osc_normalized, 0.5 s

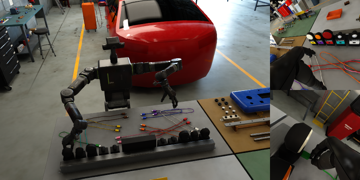R 612 -392 53, 11 -1 -99, -2 -100 0, 0, tips 10 37 125, 23 52 126, 6 50 126, -10 41 63, -21 40 56. L 437 369 217, 9 -10 -99, -77 -64 0, 96, tips 15 12 123, 24 -105 124, 6 -106 125, -10 -40 66, -21 -39 60. Base. Camera 1666 -62 1191, -83 12 -55, 16 99 -3

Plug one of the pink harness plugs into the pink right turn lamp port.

[-0.045, -0.013, -0.010, 0.000, 0.000, 0.000, 1.00, 0.000, 0.000, 0.000, 0.000, 0.000, 0.000, 0.000, 0.000, 0.000, 0.000, 0.000, 0.000, 0.000, 0.000, 0.000, 0.010, 0.002, -0.005, 0.000, 0.000, 0.000, -1.00, 0.000, 0.000, 0.000, 0.000, 0.000, 0.000, 0.000, 0.000, 0.000, 0.000, 0.000, 0.000, 0.000, 0.000, 0.000, 0.004, 0.000, 0.004]
